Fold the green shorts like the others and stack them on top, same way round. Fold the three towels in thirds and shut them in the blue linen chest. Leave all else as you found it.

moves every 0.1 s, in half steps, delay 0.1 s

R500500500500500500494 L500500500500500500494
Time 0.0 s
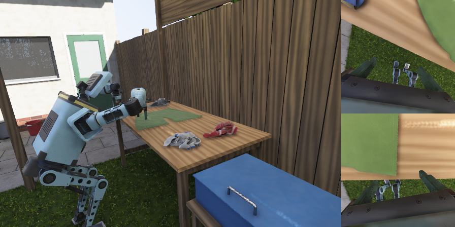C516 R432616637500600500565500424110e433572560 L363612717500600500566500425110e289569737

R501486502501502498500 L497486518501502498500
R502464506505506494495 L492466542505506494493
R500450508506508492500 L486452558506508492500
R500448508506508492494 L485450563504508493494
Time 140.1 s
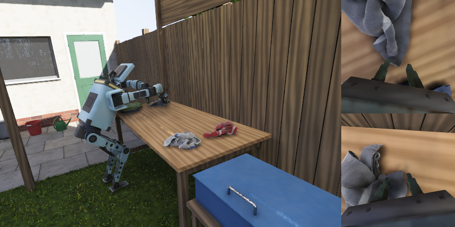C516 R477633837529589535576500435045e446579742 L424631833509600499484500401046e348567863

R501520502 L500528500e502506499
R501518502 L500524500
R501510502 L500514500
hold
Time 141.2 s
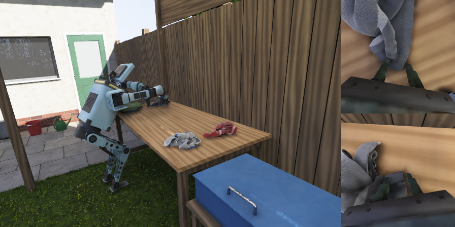C516 R478638838530589535576500435045e445582743 L424639833509600499484500401046e349570863

R502506501 L502508499
R501508502 L500508500
R501508504 L500508500
R503508503 L500508500
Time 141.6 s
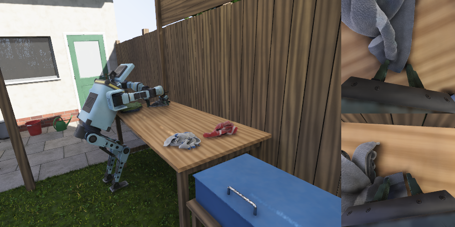C516 R479640838530589535576500435045e445583744 L424640833509600499484500401046e349571863

R502508501 L500508500
R502508501 L500510500
hold
R502508501 L500508500
R502510501
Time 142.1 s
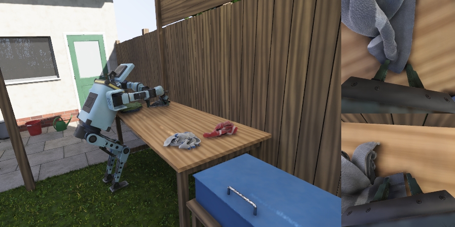C516 R479640839529589535576500435045e445584745 L424641833509600499484501401046e349571863

hold
R502510501498500501495 L501508502498500501494
R501510502
R501510502498500499494 L501508504498500501488
R499510502
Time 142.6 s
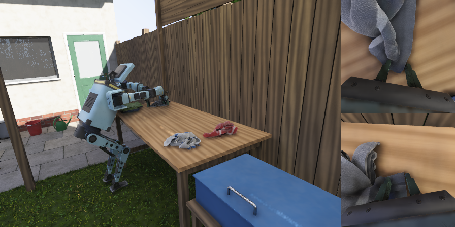C516 R479640839529589535576501435035e445584745 L424641833510600499484501401034e349571863

R501510502500500500493 L501508502499502502494
R499510502 L501508504
R501510502498500501495 L501510504498500501494
R499510502
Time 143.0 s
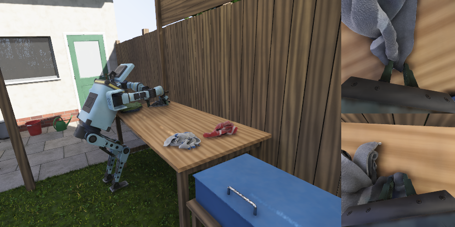C516 R478640840529589536576501435022e444584745 L424641834509600499484501401022e349571863

R499510502498500499494 L501508504500500500495
R499512504
R499510502498500501494 L499508504498500501494
R499510502 L500508506
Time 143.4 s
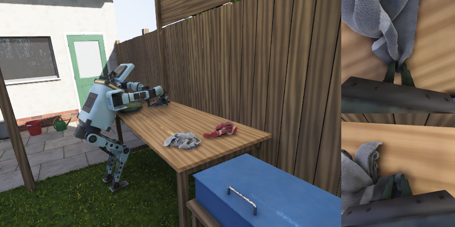C516 R478640840529589535576500435016e444584746 L425641834509600499484501401016e349572863

R499512502498500501497 L502508506499500502497
L502510506501500502500
R499510502 L501508504
R497510503 L502508506
